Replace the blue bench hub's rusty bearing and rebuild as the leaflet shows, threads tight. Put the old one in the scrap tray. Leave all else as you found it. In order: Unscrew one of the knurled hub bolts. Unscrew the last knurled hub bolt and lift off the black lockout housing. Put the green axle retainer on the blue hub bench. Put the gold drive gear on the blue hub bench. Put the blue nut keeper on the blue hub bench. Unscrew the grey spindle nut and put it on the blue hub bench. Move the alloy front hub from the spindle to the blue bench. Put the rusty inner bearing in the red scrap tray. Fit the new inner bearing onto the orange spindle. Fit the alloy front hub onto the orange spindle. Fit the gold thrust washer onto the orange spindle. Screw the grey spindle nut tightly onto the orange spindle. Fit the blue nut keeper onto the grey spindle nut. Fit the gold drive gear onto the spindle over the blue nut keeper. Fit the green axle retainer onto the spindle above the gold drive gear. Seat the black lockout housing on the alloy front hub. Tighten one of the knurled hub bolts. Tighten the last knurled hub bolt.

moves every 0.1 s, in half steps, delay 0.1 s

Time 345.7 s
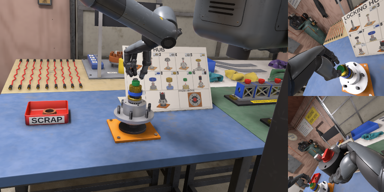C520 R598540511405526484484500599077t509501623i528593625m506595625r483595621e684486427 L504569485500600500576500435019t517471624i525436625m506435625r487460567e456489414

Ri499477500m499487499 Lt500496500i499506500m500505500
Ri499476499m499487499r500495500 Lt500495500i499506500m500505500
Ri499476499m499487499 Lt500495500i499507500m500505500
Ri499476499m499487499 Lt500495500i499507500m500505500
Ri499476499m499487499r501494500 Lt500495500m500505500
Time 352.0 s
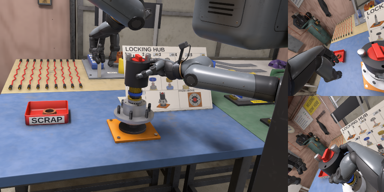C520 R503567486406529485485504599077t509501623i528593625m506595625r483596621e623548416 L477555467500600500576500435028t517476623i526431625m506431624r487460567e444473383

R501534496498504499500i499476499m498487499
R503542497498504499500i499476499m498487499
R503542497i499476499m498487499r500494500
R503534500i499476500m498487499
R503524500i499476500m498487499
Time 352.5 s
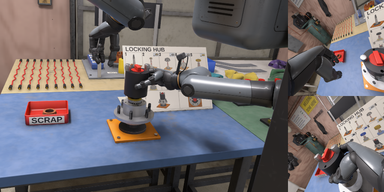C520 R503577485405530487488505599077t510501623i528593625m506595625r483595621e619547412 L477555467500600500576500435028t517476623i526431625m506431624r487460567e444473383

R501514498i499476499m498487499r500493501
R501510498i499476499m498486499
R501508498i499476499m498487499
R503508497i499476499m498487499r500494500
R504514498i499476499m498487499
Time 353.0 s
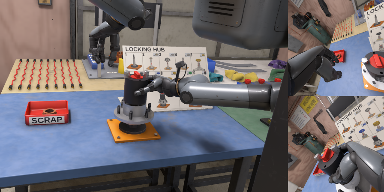C520 R502582486405529487487505599077t510501623i528593625m506595625r483595621e617547413 L477555467500600500576500435028t517476623i526431625m506431624r487460567e444473383

R503516500498500499500i499476499m498487499 L500500500
R503512500i499477499m499487499 Le500494503
Rt506543495i499476499m499487499r501494501
Ri499476499m499487499
Ri499477500m499487500
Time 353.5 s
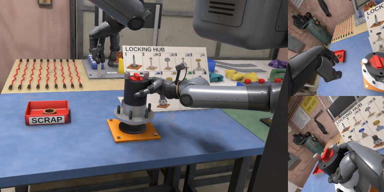C520 R503584485405529487487504599077t512501623i528593625m506595624r483595621e617548413 L477555467500600500576500435028t517476623i526431625m506431624r487460567e444473384

Ri499477500m499487500
Ri499477499m499487499 Le500486506
Rt505543495i499476499m499487499 Le504468517
R502508501i499476499m499487499 Le506460521
Ri499476499m499487499 Le508456522
Ri499477499m499487499 Le509452523
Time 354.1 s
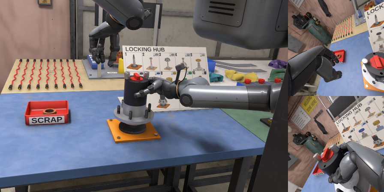C520 R503584485405529487487504599077t511501623i528593625m506595625r483595621e617548413 L477555467500600500576500435028t517476623i526431625m506431624r487460567e445467386

Ri499476499m499487499 Le514452527
Ri500477500m499487500 Le513454524
Ri500477500m499487500 Le512470520
Rt505542495i500477499m499487499
Ri500476499m499487499r501494500
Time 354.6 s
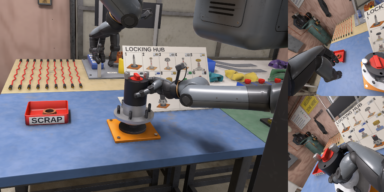C520 R503584485405529487487504599077t511501623i528593625m506595625r483595621e617547413 L477555467500600500576500435028t517476623i526431625m506431624r487460567e448456393

Ri500476499m499487499
Rt504542495i500477499m499487499
Ri500477500m499487500
Ri500477500m499487500 L500500503
Ri500477500m499487500 L503500505500496500500
Ri500476499m499487499r501493501 L509502508500492500500
Ri500476499m499486499 L517504514500488500500
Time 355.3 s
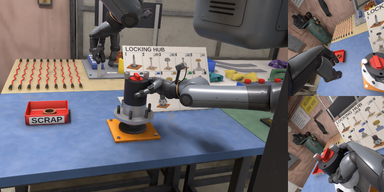C520 R503584485405529487487504599077t510501623i528593625m506595625r483595621e617547413 L478555467500600500577500436028t517476623i526431625m506431624r487460567e448456394

Ri500476499m499487499 L523506522500482500500
Ri500476499m499487499r501494501 L531508529500474500500
Ri500477499m499487499 L535510532500470500500e526514572
Ri500477499m499487499 L540510536500468500500e532516574
Rt504542496i500477500m499487500 L541508535500466500500e535522571
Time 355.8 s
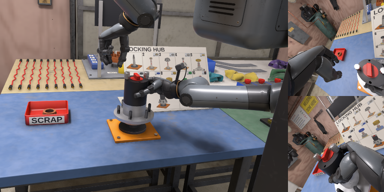C520 R503584485405529487487505599077t510501623i528593625m506595625r483595621e617548413 L485557473500600500588500452028t517476623i526431625m506431624r487460567e452459408

Ri500477500m499487500 L538510529500468500500e534522562
Ri500476500m499487500 L532510527500474500500
Ri500476499m499487499 L523512519500482500500
Ri500476499m499487499 L515516513500488500500
Ri500476499m499487499 L508524509500494500500
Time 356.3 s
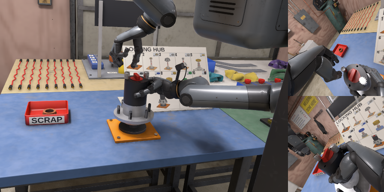C520 R503584485405529487487505599077t510501623i528593625m506595625r483595621e616547413 L494560480500600501597500477028t517476623i526431625m506431624r487460567e461465423

Ri500477499m499487499 L503530505
Rt504543495i500477499m499487499 L500530503
Ri500477499m499487499 L500522500
Ri500477500m499487500 L500510500
Ri500477500m499487500
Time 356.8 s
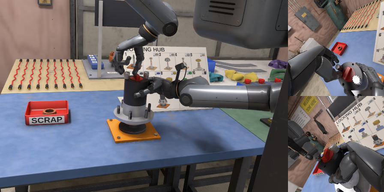C520 R502584485405529487487505599077t510501623i528593625m506595625r483595621e616547413 L495567481500600500598500480028t517476623i526431625m506431624r487460567e462470426

Rt503542495i500477499m499487499
Ri500476499m499487499
Ri500476499m499487499r501495500
Ri500477499m499487499
Ri500477499m499487499 L497500503
Ri500477500m499487500r501494501 L499500504
Ri500476500m499487500
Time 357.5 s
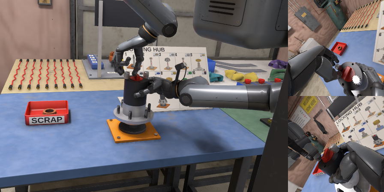C520 R502584485405529486487505599077t510501623i528593625m506595625r483596621e616547413 L495567481500600501598500479028t517476623i526431625m506431624r487460567e462470426

Ri500476500m499487500
Ri500476499m499486499
Ri500476500m499486499
Ri500476500m499486499 L499502502t500495500i499506500m500504500
Ri500476499m499486499 L497502503t500490500i499509500
Ri500476499m499486499 L497502503500504500500i500505500m500504500
Ri500476499m499486499 L499500502500510500500t500497500i500505500m500504500
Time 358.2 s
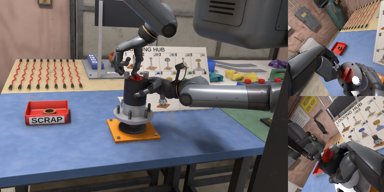C520 R502584485405529486487505599077t510501623i528593625m506595625r483596621e616547413 L495567482500600501598500480021t517472623i525435625m506434624r487460567e463471426

Ri500476499m499486499 L500500500500532500500t500502500i500501500m500504500e493484489
Ri500476499m499487499r501494500 L500502500500562500500m500504500
Ri500476499m499487499 L500502500500588500500t500493498i500504499m500502499e469466456
Ri500476499m499487499 L500502500500602500500t502480494i499510497m500506497r500500497
Ri500476499m499486499 L501502498500608500500t503469487i499516494m500512494
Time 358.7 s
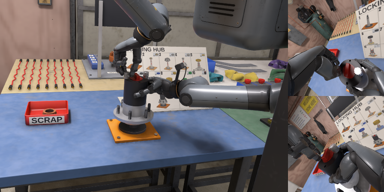C520 R502584485405529486487505599076t510501623i528593625m506595625r483596621e616548413 L494568482500600500580500440014t517470623i525438625m506439624r487460567e458465420

Ri500476500m499486500r501493501 L500502500500610500500t503470487m500512494r500500497e459492424
Ri500476500m499486500 L499502502500610500500t503472488i499515494r500500497
Ri500476500m499486500 L499500502500608500500t503475490i499514495m500511495r500500497
Ri500475499m499486499r501493501 L497502503500608500500t503477491i499513495
Ri500475500m499486499r501494501 L499502504500610500500t503479492i499512496m500509496r500500497
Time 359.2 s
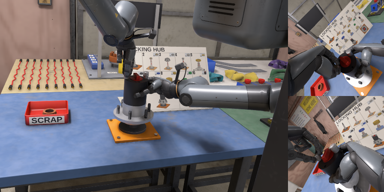C520 R502584485405529487487505599077t510501623i528593625m506596625r483596621e616547413 L495568481499600500489500401010t517466623i525440624m506439623r487460562e450461404

Ri500476500m499486499 L499502504500610500500t502481493i499510496m500508497e508510522
Ri500476499m499486499 L499502504498610499500t502482494i499510497m500507497r500499497
Ri500475499m499486499 L499502504497610500500t502483495i499509497
Ri500475499m499486499 L500502506499608502500t502484495m500506497r500499498
Ri500476499m499486499 L502502504500608500500r500499499
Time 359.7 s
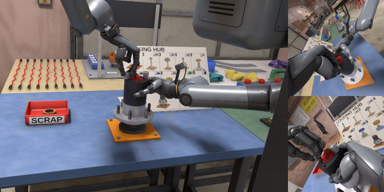C520 R502584485405529486487505599076t510501623i528593625m506595625r483596621e617548413 L494568481500600501408500460010t517466623i525440625m506439623r487459558e453463410

Ri500476499m499486499 L503502505498610499500t501485495i499508497m500506498r500499499
Ri500476499m499486499 L503502505497610500500r500499499
Ri500476499m499486499 L505502504499608502500m500505498
Ri500476499m499486499 L506502505499608502500
Ri500476499m499486499 L507502504499610502500e560518553
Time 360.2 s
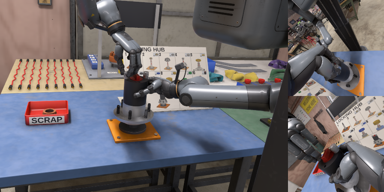C520 R502584485405529486487505599076t509501623i528593625m506595625r483596621e617548413 L493568482500600501419500559010t517466623i525440624m506439624r486458556e466470429

Ri500476499m499486499 L506502502499610502500e553510542
Ri500476499m499486499 L506502502500610500500
Rt504542496i500476500m499486500 L507502501502610501500t501483494i499509497m500506498
Ri500476500m499486500 L507502501500610503500
Ri500476499m499486499 L507502501499610502500
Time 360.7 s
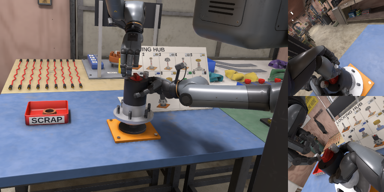C520 R502584485405529486487505599076t509501623i528593625m506595625r483596621e617547413 L493568482500600501510499600011t517467623i525440624m506439623r486457556e480470440

Ri500476500m499486499r501495500 L506502500499610502500
Ri500476500m499486499r501495500 L506502500500610500500e530440504
Ri500476499m499487499r501495500 L504502498500610500500
Ri500476499m499487499r501494500 L504502498500610500500
Ri500476499m499487499 L504502498500610500500
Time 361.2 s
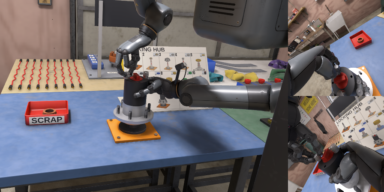C520 R502584485405529486487505599077t510501623i528593625m506595625r483596621e617548413 L494568483500600500591500541010t517467623i525440624m506440624r486457556e488456442

Ri500476499m499487499 L504502498502610501500
Ri500476499m499487499 L501502498502610501500
Ri500476499m499487499r501493501 L501502498500604500500e481466476
Ri500476499m499486499 L501502498500592500500e466478472
Ri500476499m499486499 L501502498500564500500
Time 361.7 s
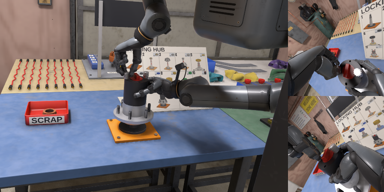C520 R502584485405529486487505599077t510501623i528593625m506595625r483596621e616547413 L494568482499600500582501443010t517467623i525440624m506440624r486457556e487443437

Ri500476499m499487499r501494500 L501500498500528500500t501484495m500505498
Ri500476499m499487499 L500502500498506499500
Ri500476499m499487499
Ri500476499m499487499
Ri500476499m499487499r501493501 Lt500486495i499508497
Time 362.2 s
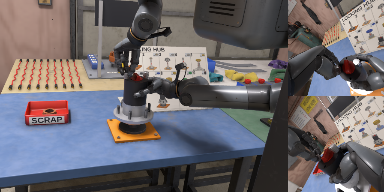C520 R502584485405529486487505599077t510501623i528593625m506595625r483595621e616548413 L494568482499600500562500422011t517467623i525440624m506439624r486457556e485441434

Ri500476499m499487499 L500500500t500493498i500504499m500502499
Ri500476499m499487499 L500496500t500501500i500499500m500499500
Ri500476499m499487499 L498490499501496498500
Ri500477499m499487499r501494500 L500486500501492498500t500501500i500499500m500498500
Ri500477499m499487499 L503488500501468498500t500501500i500498500m500497500
Ri500476499m499487499 L503494503501436498500t500503500i500497500m500496500
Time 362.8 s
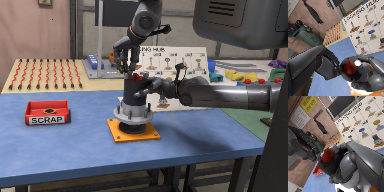C520 R502584485405529486487505599077t509501623i528593625m506595624r483595621e617548413 L494566482500600501567501426015t517469623i525437625m506438624r486457556e484439434

Ri500476500m499487500r501493501 L503500503498412499500t500505500i500495500m500496500r500501504
Ri500476500m499486500r501493501 L503502503498398499500r500501505
Ri500476500m499486500 L502502501498394499500r500500506
Ri500476499m499486499 L502500501500392497500t499501500m500499501r500501506
Ri500476499m499486499 L500500500500392497500r500501505
